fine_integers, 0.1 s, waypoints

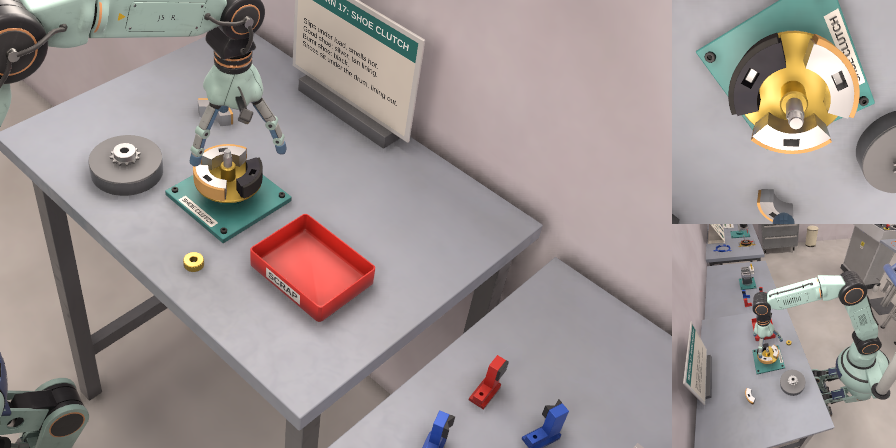R 494 56 147, -1 1 -100, -75 66 1, 142, tips 0 -82 147, 71 41 147, -71 41 147. Base. Camera 37 -1048 1155, 37 60 -71, 88 -46 6
49420,5614,14652,13033,-28582,-226,14210,0,-8222,14697,7099,4124,14691,-7120,4075,14676,0,0,0

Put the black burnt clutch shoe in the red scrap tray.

50056,4893,14171,13127,-28560,-107,14210,0,-8243,14721,7090,4121,14698,-7064,4153,14697,-58,-5,0
